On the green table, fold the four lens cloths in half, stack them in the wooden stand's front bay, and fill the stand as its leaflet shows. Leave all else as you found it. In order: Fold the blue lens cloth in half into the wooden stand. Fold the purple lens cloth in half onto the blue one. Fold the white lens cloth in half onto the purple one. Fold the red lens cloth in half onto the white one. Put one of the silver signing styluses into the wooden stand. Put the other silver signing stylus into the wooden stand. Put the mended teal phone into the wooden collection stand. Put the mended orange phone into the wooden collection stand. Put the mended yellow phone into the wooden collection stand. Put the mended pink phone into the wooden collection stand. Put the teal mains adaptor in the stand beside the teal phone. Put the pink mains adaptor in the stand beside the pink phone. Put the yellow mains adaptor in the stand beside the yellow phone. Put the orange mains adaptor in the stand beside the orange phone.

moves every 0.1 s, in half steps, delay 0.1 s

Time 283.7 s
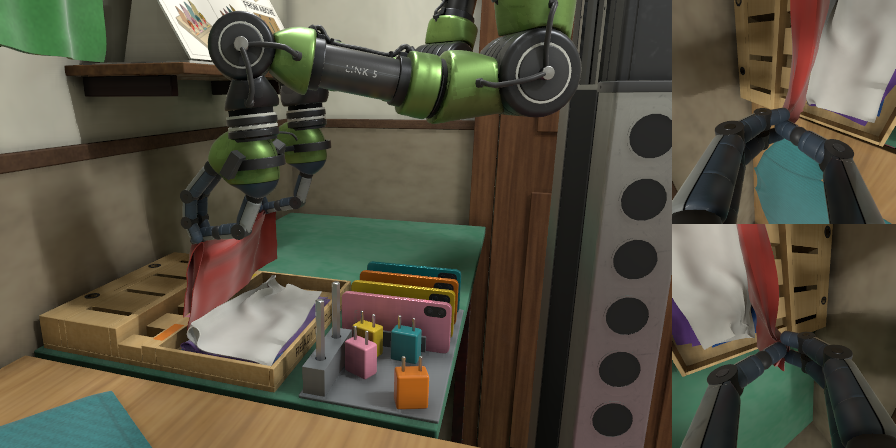C514 R471543455447583517421444526000t500494641i512505646m488507645e551489508 L457543410447583517578556474000t500499639i512497643m488496644e559494417

R506516501 L502516502
R504518500 L500518502
R502516502 L498516504
R500514502500500498500 L494514503500500498500
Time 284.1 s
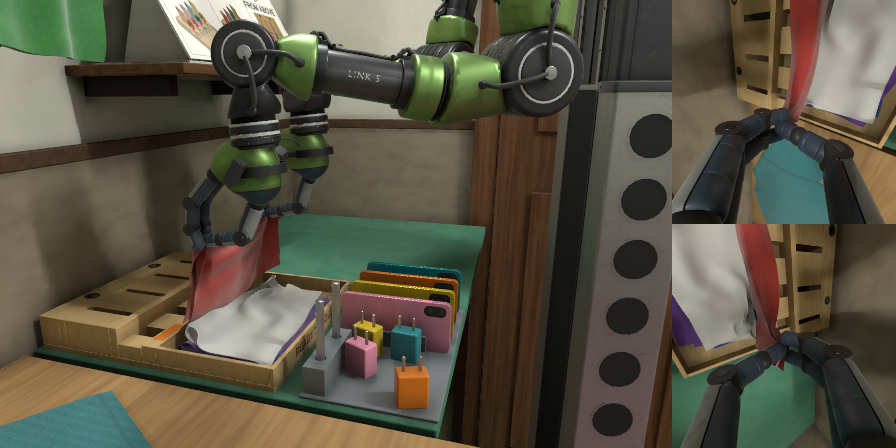C514 R471546455447583517421444526000t500494641i512505646m488507645e551489508 L457546410447583517579556474000t500499639i512497643m488496644e559494417

R498512502 L491512505
R498510502 L489510505498500498500
R498508504498500498500 L491508505498500498500
L493504505
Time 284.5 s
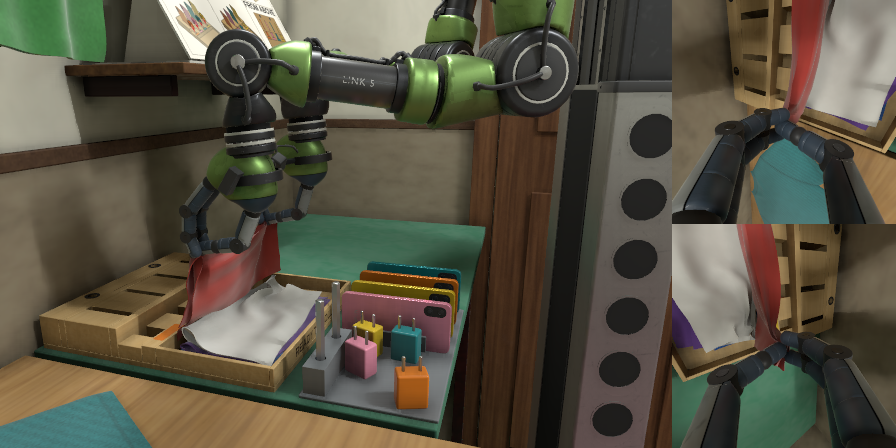C514 R471548455448583517421445526000t500494641i512505646m488507645e550489508 L456548411448584517579555473000t500499639i512497643m488496644e557494417

hold
R502500502
R502500502
hold
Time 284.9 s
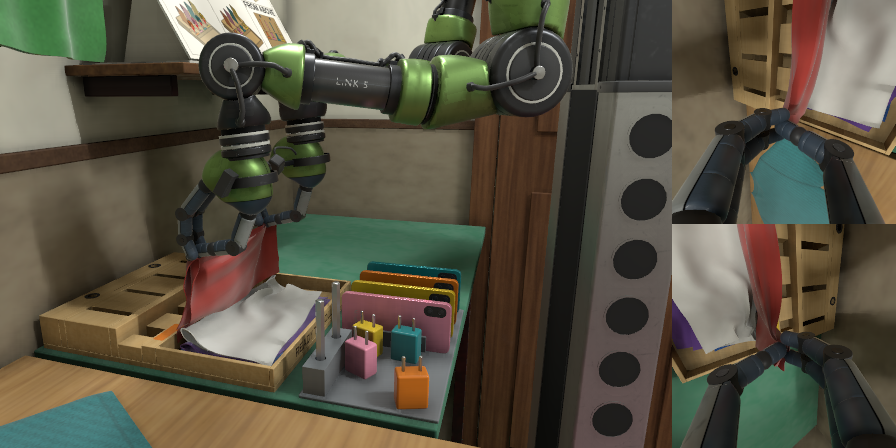C514 R470549455448584517420446526000t500494641i512505646m488507645e550489508 L455549411448584517580554473000t500499639i512497643m488496644e556494417

hold
R500500502 L500502502
R500504502 L498504502
R498508502 L498508502500500498500
R498510504 L498510504
R500512504500500498500 L498512504
